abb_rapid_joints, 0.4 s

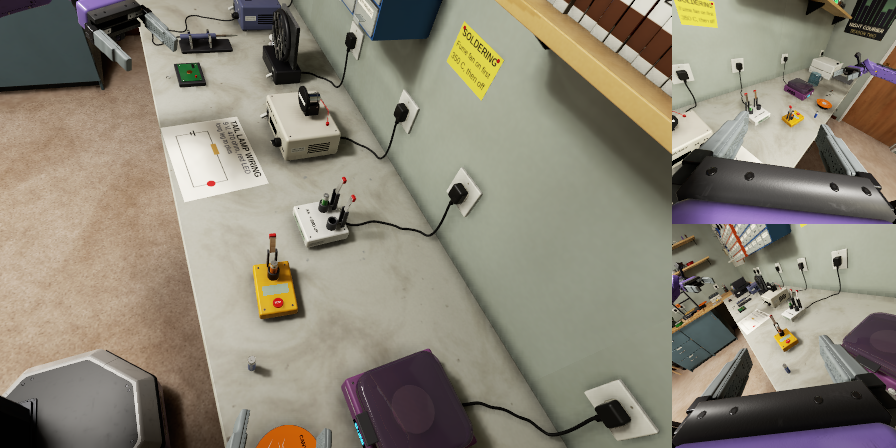R joints 153 96 29 108 -13 -62 138, 503 -300 255, 42 86 -30, 85 -49 -21, 94. L joints 114 108 83 111 -11 -74 143, 447 382 341, 54 -79 -29, -82 -57 2, 94. Torso joints 714. Camera 447 -359 783, 35 50 -79, 91 -36 17
T_ROB_R: MoveAbsJ [152.8,96.1,28.7,107.9,-12.9,-61.7,137.6], vmax, fine, tool0;
T_ROB_R: g_MoveTo 94.0;
T_ROB_L: MoveAbsJ [114.2,108.3,83.1,110.5,-11.2,-73.7,142.6], vmax, fine, tool0;
T_ROB_L: g_MoveTo 94.0;
Set_torso [713.7];

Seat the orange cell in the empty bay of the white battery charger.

T_ROB_R: MoveAbsJ [152.9,96.1,28.7,107.8,-12.7,-61.7,137.5], vmax, fine, tool0;
T_ROB_L: MoveAbsJ [113.9,109.9,80.7,115.7,-14.6,-64.6,139.7], vmax, fine, tool0;
T_ROB_L: g_MoveTo 45.4;
